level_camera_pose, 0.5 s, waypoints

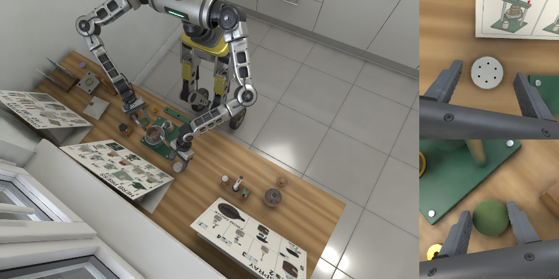R -504 1104 542, 25 82 -51, -90 0 -44, 47. L -301 1086 294, -39 82 -42, -72 0 69, 69. Base. Camera 1128, -12 93 35, 99 13 0
R374776386525582449410500456047 L425772323461582458428500569069 B500500500

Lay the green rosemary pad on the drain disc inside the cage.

R394750381521582447407500463045
